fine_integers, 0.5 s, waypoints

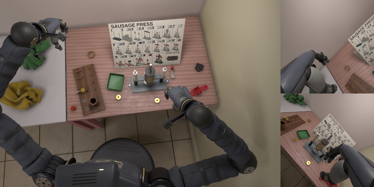R 401 -242 1070, 0 0 -100, 88 48 0, 33, tips 15 23 125, 24 71 125, 6 71 125, -10 41 66, -22 39 59. L 600 236 1152, 0 0 -100, -100 0 0, 67, tips 15 -6 124, 24 -88 126, 7 -88 125, -10 -41 66, -21 -39 60. Base. Camera 203 -133 1869, 27 3 -96, 11 -99 0
40055,-24216,106996,-16008,-27001,23,3275,1494,2307,12463,2401,7082,12527,606,7082,12545,-982,4055,6575,-2154,3898,5931,60033,23645,115179,22208,-22198,42,6709,1517,-553,12430,2388,-8760,12553,659,-8763,12548,-1017,-4051,6588,-2108,-3887,5969,0,0,0

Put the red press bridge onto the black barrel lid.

40013,-24205,107013,-16005,-26994,-6,3271,1505,2242,12463,2416,7170,12537,602,7109,12542,-986,4051,6547,-2132,3900,5944,59990,23668,115204,22217,-22202,49,6708,1566,-586,12433,2389,-8721,12554,656,-8767,12550,-1023,-4063,6598,-2076,-3876,5961,5,-1,-2975
